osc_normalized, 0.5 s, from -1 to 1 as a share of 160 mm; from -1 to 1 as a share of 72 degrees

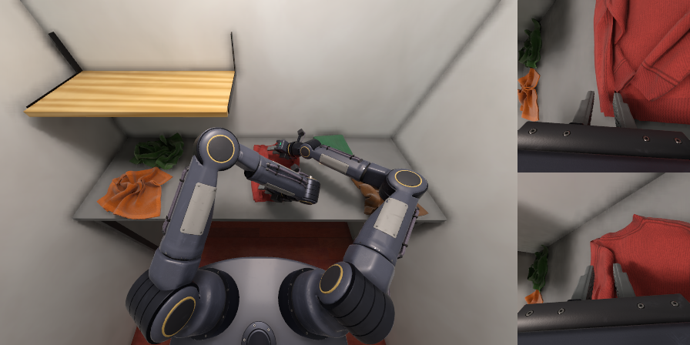R 664 -69 856, 54 62 -57, 10 -72 -69, 29. L 437 -25 854, 45 59 -67, -9 -72 -69, 28. Base. Head 0 52. Camera 49 -2 1469, 61 0 -79, 0 -100 0

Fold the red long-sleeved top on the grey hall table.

[-0.216, -0.406, 0.057, -0.123, 0.035, 0.011, 0.48, 0.094, 0.159, 0.116, -0.147, -0.012, -0.006, 0.39, 0.000, 0.000, 0.000, 0.000, 0.000]
